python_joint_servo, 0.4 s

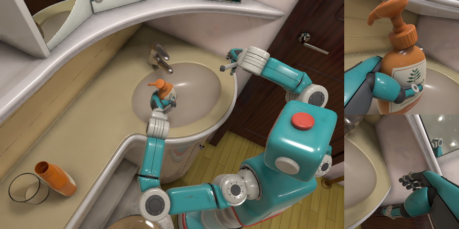R joints 145 -2 -96 56 -93 96 -116, 413 15 1086, 14 -11 -98, 96 -23 16, 49, tips 10 1 83, 14 60 83, 3 61 83, -8 61 80, -18 62 71. L joints 114 89 -89 114 86 -33 83, 409 231 988, 46 -78 -42, -87 -49 -4, 36, tips 19 -8 82, 14 -55 83, 2 -53 83, -8 -52 81, -18 -51 73. Torso joints 225. Camera 6 412 1630, 44 -24 -87, -31 -94 10
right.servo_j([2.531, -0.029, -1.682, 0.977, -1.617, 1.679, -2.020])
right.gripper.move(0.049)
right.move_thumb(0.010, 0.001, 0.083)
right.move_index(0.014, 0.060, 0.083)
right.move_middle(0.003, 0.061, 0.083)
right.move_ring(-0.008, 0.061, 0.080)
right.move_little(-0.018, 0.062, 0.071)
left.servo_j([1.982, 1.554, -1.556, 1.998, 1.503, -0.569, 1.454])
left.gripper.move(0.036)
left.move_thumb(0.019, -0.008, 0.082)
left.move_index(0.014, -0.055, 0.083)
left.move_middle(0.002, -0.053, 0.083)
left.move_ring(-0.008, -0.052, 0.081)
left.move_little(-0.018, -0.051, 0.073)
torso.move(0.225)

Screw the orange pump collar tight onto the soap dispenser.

right.servo_j([2.513, -0.012, -1.709, 1.135, -1.642, 1.674, -1.909])
left.servo_j([1.898, 1.283, -1.558, 1.992, 1.506, -0.487, 1.261])
left.gripper.move(0.021)
left.move_thumb(0.019, -0.058, 0.044)
left.move_index(0.013, -0.021, 0.070)
left.move_middle(0.003, -0.035, 0.077)
left.move_ring(-0.008, -0.045, 0.079)
left.move_little(-0.018, -0.050, 0.073)
